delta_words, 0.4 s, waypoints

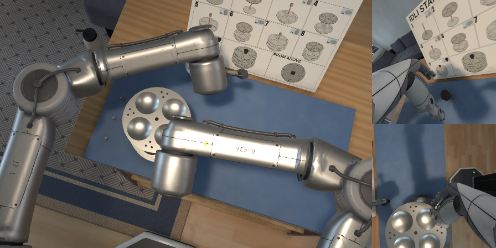R -33 866 203, -36 61 70, 42 78 -46, 0, tips 19 50 129, 24 63 132, 4 59 130, -11 43 71. L 44 936 434, 0 100 0, 21 0 -98, 92, tips 9 5 134, 25 -104 137, 7 -102 135, -11 -44 71. Base. Camera 1039, 0 96 28, 100 0 0

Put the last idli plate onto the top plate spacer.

R left 1 down 21 tipaway 0t508532477i498483493m502487493r500500500 L down 20 tipaway 0 close 27t503483500i501509498m500516500r500500499 B499501500
